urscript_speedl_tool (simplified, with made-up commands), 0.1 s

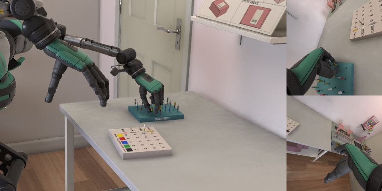R -134 320 996, 0 100 0, 100 0 7, 96, tips 15 -12 123, 21 106 124, 4 106 125, -13 107 122, -28 104 102. L 58 573 1680, 15 99 7, -81 8 58, 5, tips 15 -32 124, 16 -62 126, 6 -43 74, -10 -40 66, -22 -40 59. Camera 614, 1 30 96, 100 -4 0

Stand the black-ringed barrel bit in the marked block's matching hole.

right: speedl(in_tool([0.000, 0.000, 0.000, 0.00, 0.00, 0.00]), a=5)
right: rq_move(0)
right: set_thumb([0.000, 0.000, 0.000])
right: set_index([0.000, 0.000, 0.000])
right: set_middle([0.000, 0.000, 0.000])
right: set_ring([0.000, 0.000, 0.000])
right: set_little([0.000, 0.000, 0.000])
left: speedl(in_tool([0.014, -0.005, -0.007, -0.11, -0.61, 0.07]), a=5)
left: rq_move(241)
left: set_thumb([0.000, 0.000, 0.000])
left: set_index([0.000, 0.000, 0.000])
left: set_middle([0.000, 0.000, 0.000])
left: set_ring([0.000, 0.000, 0.000])
left: set_little([0.000, 0.000, 0.000])
